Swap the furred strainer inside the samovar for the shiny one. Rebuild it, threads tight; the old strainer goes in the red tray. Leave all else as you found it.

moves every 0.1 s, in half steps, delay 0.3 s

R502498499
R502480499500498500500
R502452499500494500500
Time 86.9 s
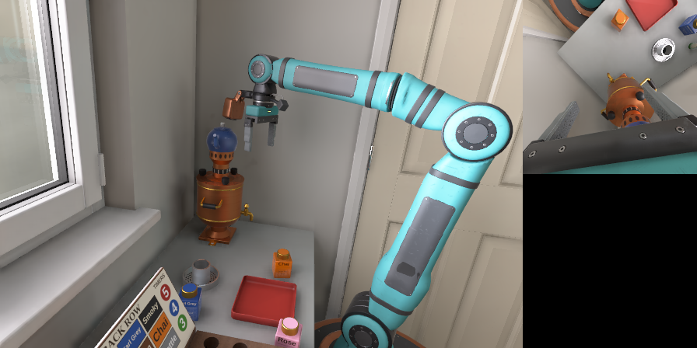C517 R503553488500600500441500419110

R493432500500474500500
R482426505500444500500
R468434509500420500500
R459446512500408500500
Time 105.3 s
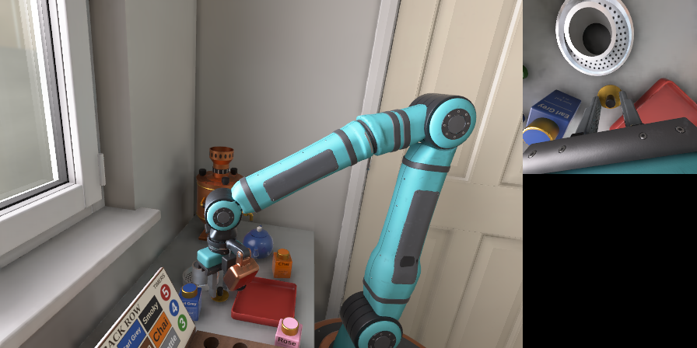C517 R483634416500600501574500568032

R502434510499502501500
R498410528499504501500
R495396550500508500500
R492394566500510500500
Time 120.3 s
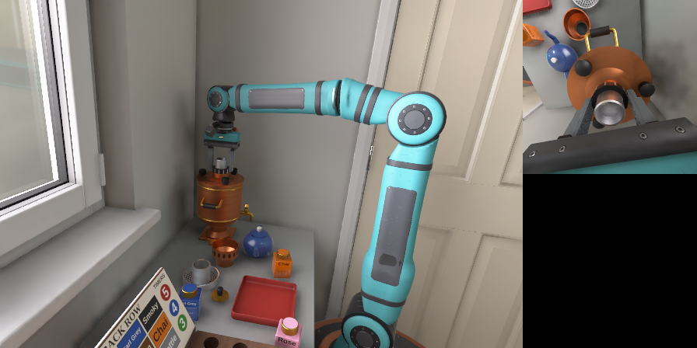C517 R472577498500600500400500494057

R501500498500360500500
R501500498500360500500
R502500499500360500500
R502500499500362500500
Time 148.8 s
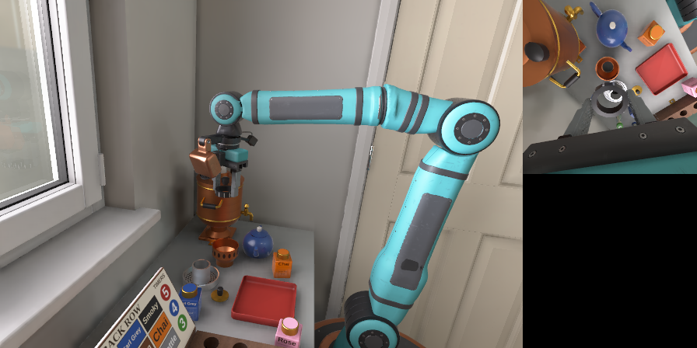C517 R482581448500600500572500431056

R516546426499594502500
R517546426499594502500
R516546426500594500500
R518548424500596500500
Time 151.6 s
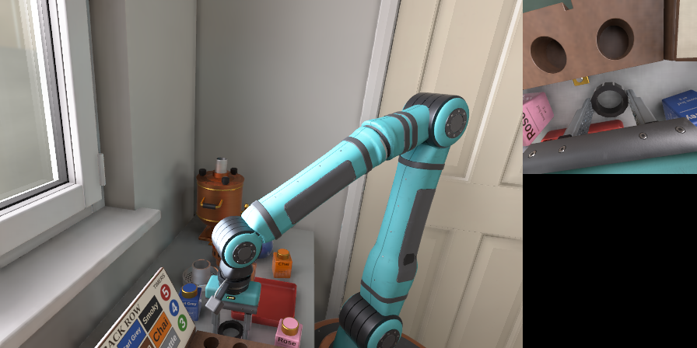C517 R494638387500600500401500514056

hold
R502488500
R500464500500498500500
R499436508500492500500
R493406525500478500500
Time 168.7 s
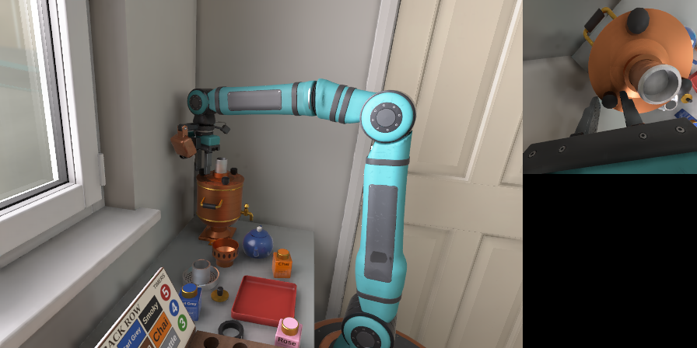C517 R456581501500600500577500437032

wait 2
R503500500500456500500
R503500500500412500500
R503498500500380500500
R502498499500370500500
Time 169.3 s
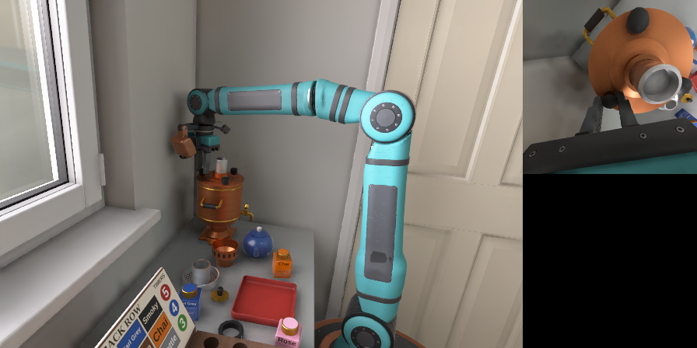C517 R456581501500600500581500441025

R502498499500368500500
R502498500500368500500
R502498500500370500500
R503498499500376500500
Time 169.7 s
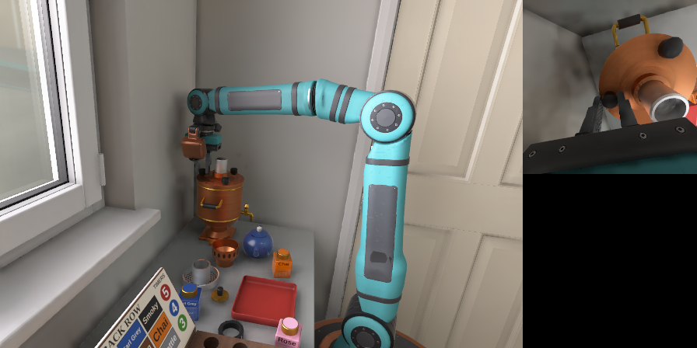C517 R456581501500600500600500502025

R503498499500414500500
R503498500500454500510
R503498500500486500509
hold
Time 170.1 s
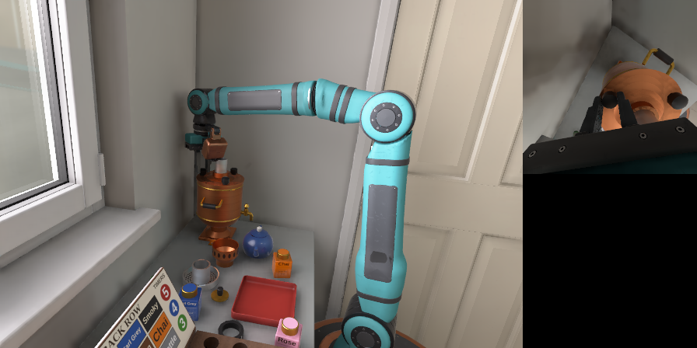C517 R456581501500600500571500571025

hold
R502498499500508500500
R502498499500544500500
R502498499500586500500
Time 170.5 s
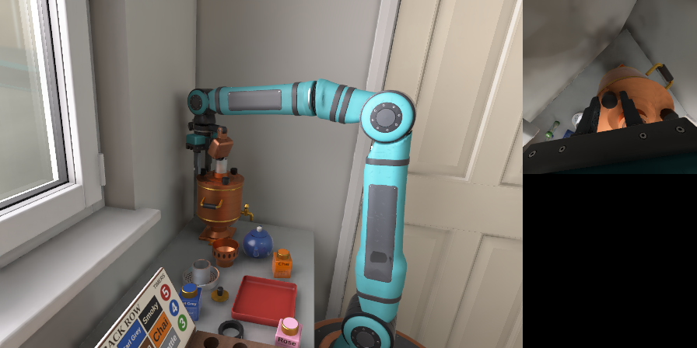C517 R456581501500600500562500579034

R501498499500616500500
R503498500500628500500
R503498499500630500500
R503496499500632500500
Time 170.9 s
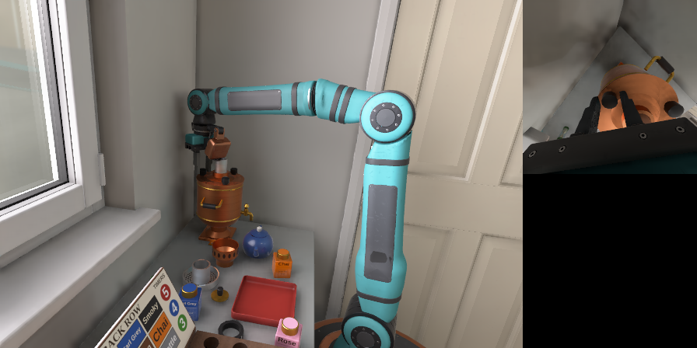C517 R456581501500600500583500556034

R502496500500632502500
R502496500500624502500
R502498499501586502500
R502498499500544500500
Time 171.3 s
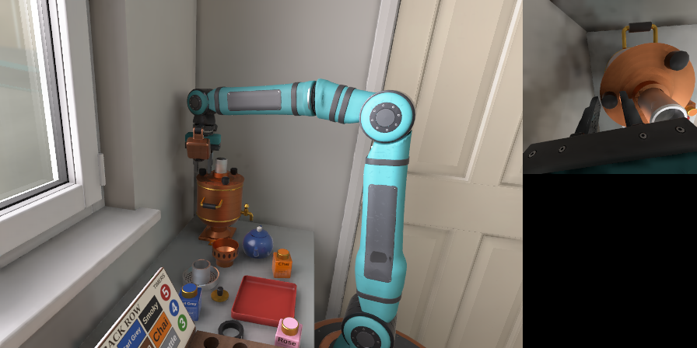C517 R456581501500600500596500471034

R502498499500514500500
R503498500500502500466
hold
hold
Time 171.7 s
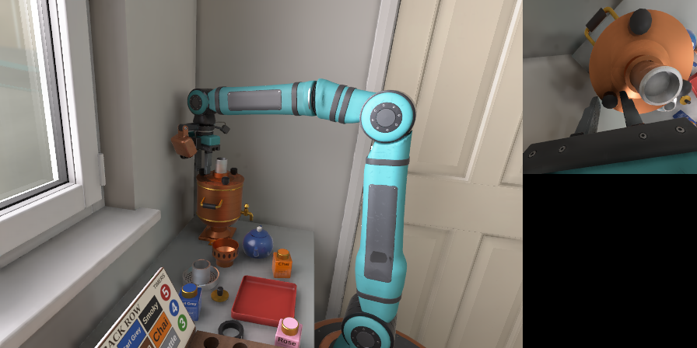C517 R456581501500600500578500437034

hold
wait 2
R502500499500456500500
R502498499500412500500
R502498499500380500500
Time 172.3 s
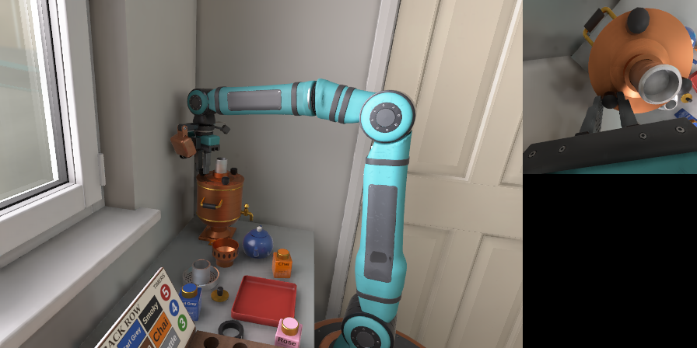C517 R456581501500600500578500437025

R502498499500372500500
R504498499500370500500
R504498500500368500500
R504498498500368500500
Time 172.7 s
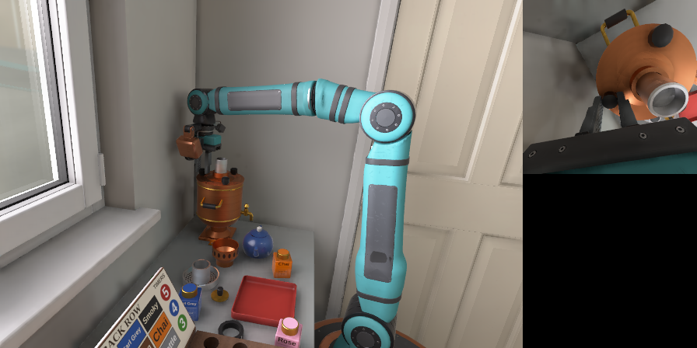C517 R456581501500600500598500483025

R503498499500376500500
R503498499500414500500
R503498500500456500510
R503498500500486500509
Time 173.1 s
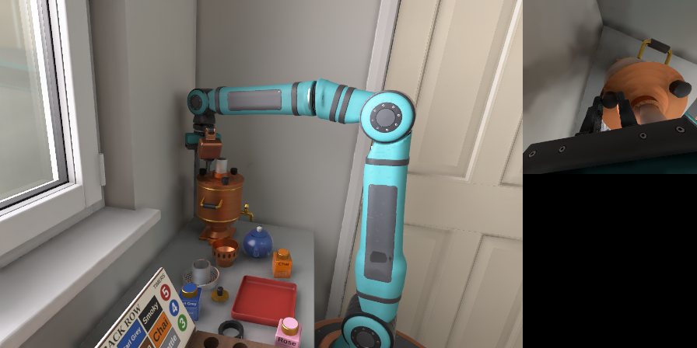C517 R456581501500600500582500558025

hold
R502498499
R502498499500508500500
R502498499500544500500
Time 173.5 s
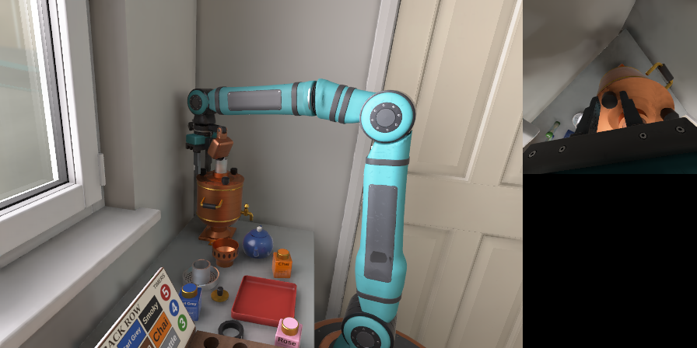C517 R456581501500600500562500579034

R502498499500586500500
R503498500500616500500
R503496500500628500500
R503496499500630500500
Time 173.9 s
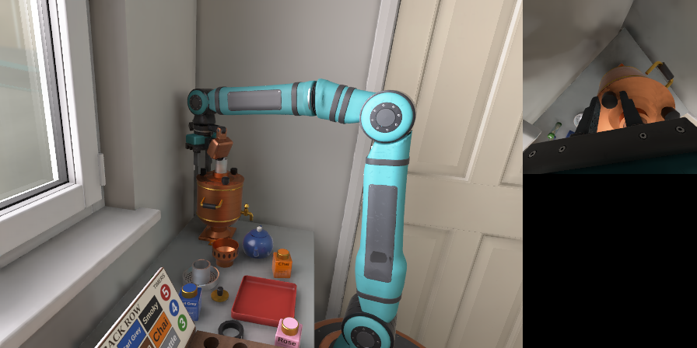C517 R456581501500600500572500569034

R503496499500632500500
R502498498500632502500
R502498500500624502500
R502498499501586502500
